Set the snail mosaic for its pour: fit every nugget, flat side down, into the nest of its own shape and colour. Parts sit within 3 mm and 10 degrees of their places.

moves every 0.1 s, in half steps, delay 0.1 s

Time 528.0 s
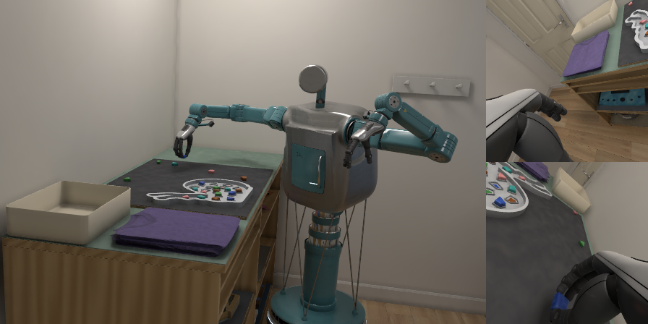C513 R441622818500600501440501420021t515529624i524565625m507565625e505579891 L599588654500600500580500560096t515512623i521394624m504394625e679576683

R534500374497438499500
R534500374497438499500
R535502376498438501500
R537504375500438500500
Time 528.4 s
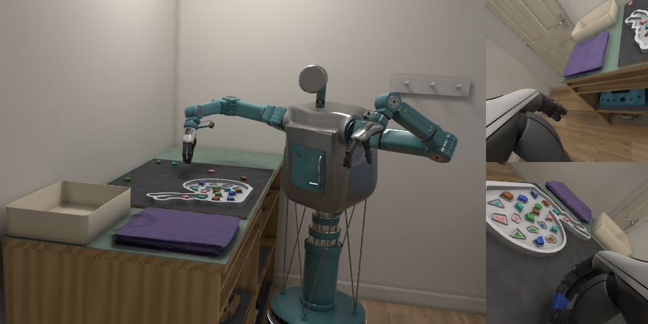C513 R450622791500600501483501401021t515529624i524565625m507565625e492569877 L599588654500600500580500560096t515512623i521394624m504394625e679576683

R537504375499438498500e445482389
R535506376497438499500e452490376
R534508377498438501500
R536508378498438501500
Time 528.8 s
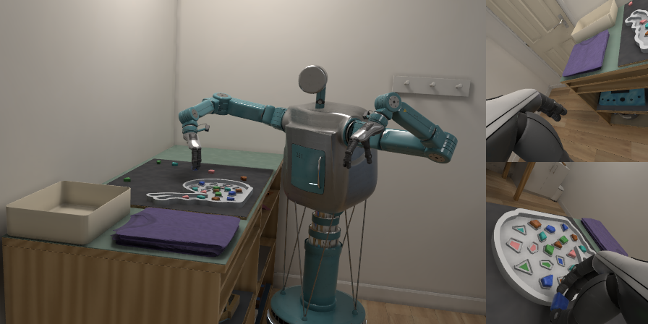C513 R458623764500600500530500404021t515529624i524565625m507565625e481565853 L599588654500600500580500560096t515512623i521394624m504394625e679577683

R537512380500440500500
R532510387500444500500e503520352
R526508415498458501500e510514380
R516504444498474501500
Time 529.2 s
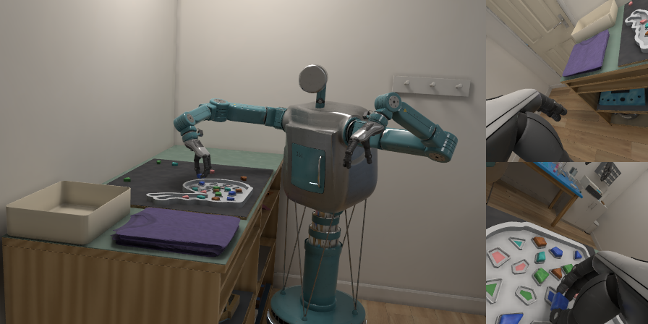C513 R466625740501600500567500426021t515529624i524565625m507565625e478569821 L599588654500600500580500560096t515512623i521394624m504394625e679576683

R507502474498488501500
R501502493
R498500501501500502500
hold
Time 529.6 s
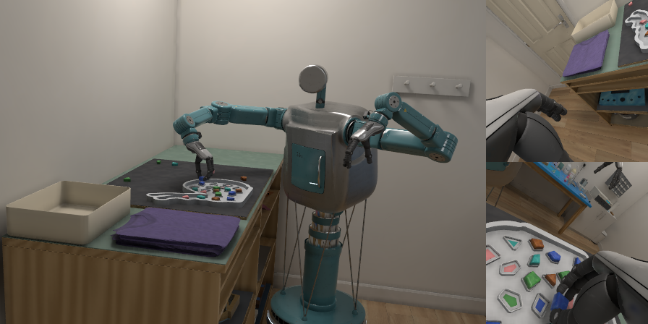C513 R468626735500600499573499432021t515529624i524565625m507565625e480571811 L599588654500600500580500560096t515512623i521394624m504394625e679576683

hold
R510520502
R520540503499502498500
R517542503t502505499m499497499
